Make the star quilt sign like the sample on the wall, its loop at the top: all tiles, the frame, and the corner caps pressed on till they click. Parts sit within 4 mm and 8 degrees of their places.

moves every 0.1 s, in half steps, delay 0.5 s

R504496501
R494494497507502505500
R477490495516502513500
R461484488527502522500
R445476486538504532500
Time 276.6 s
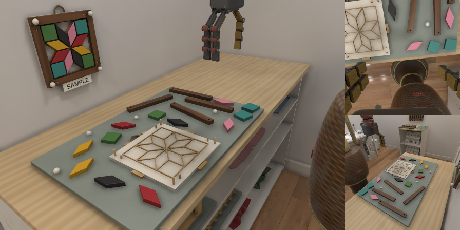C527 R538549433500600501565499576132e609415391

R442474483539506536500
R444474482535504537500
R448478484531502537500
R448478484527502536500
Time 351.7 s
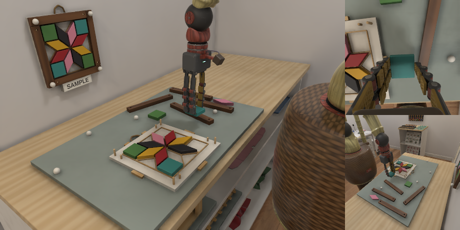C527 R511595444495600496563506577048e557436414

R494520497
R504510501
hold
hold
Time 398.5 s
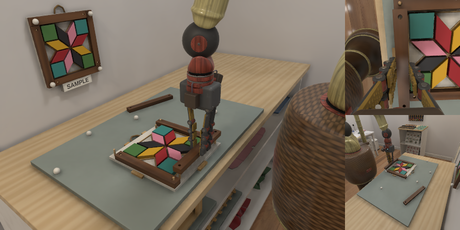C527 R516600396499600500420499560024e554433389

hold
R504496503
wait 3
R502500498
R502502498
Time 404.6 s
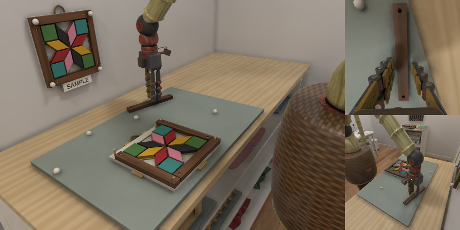C527 R478607498500600501442499582035e537469443

hold
hold
hold
R502496498
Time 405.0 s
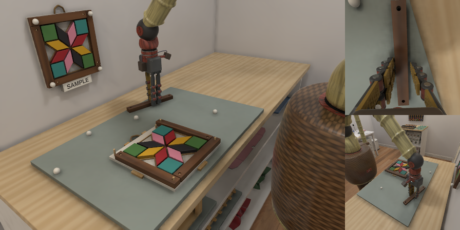C527 R478609498500600501442499581025e537470443

R502480498
R503460496
R500438484500498500500
R500428462500496500500
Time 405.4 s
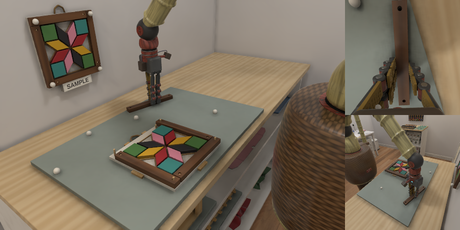C527 R478609498500600501442499581024e537470443

R496440429500492500500
R493464400498488500500
R491486385498486500500
R491494383498484500500
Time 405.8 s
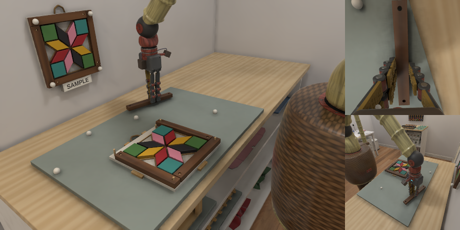C527 R478604497500600501442499581024e538465441

R491498383498484500500
R491496385498484500500
R493496386498484500500
R493496386500484500500
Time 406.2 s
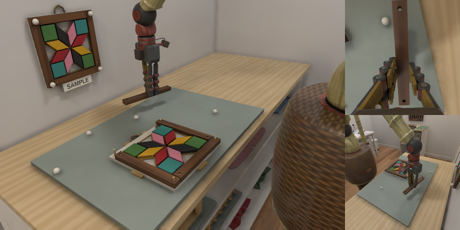C527 R476594480499600501436499577024e539454429

R494498390498486500500
R493500398498488500500
R496508421498492500500
R498518445498494502500
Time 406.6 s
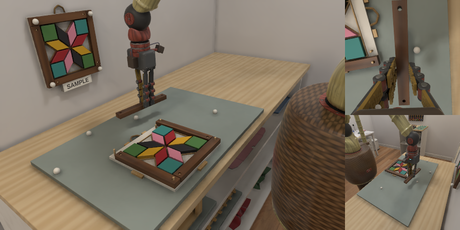C527 R474594455500600501427499569024e538448416

R500520474
R501516492
R502508500
R504500501500500500500
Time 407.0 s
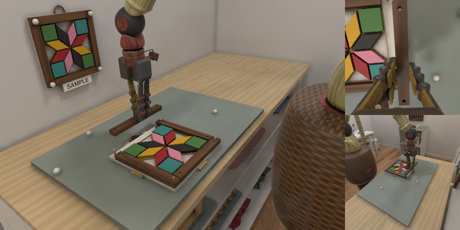C527 R471595431500600502421499561024e536446404

hold
hold
hold
Re481502507
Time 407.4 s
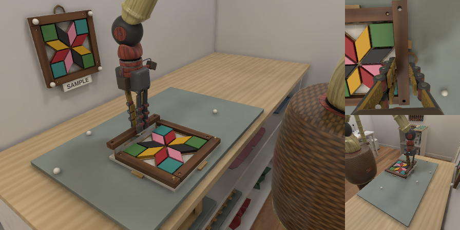C527 R471599426499600500420499560024e534448404

hold
hold
hold
R504500501
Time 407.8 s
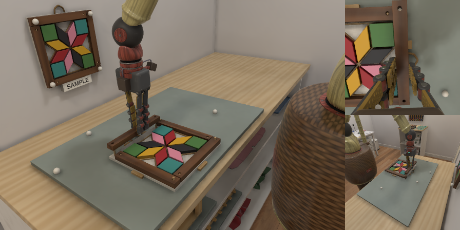C527 R471599426499600501420499560024e534448403

R504504501
R504508503
R502508502
R502508500
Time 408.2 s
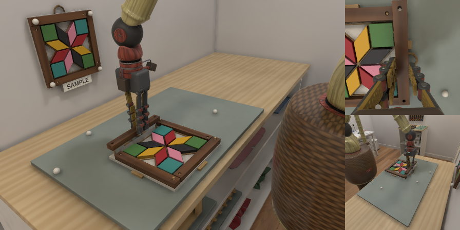C527 R471599426500600500420499560024e534447404

R502506498
R502506500
R502506500
R504508501
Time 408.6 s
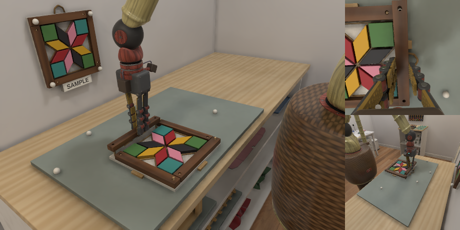C527 R471601426500600500420499560024e533449404

R504508501
R502508500
R502508500
hold
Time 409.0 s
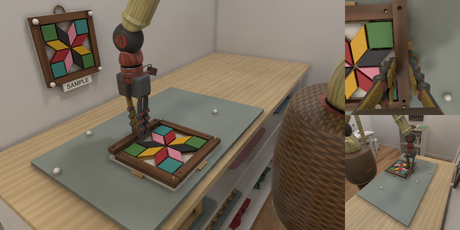C527 R471604426500600500420499560024e531450405

R504500501
hold
hold
R502496500
